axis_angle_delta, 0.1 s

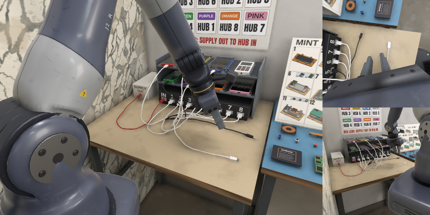R 398 -318 100, 0 -42 -91, -100 -1 1, 24. Base. Camera -161 -204 471, 87 10 -49, 7 -100 -7

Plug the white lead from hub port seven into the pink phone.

position: -2.7 -0.5 -2.1; rotation: 0.00 0.00 -1.00 9.5
base: 0.0 0.0 0.0
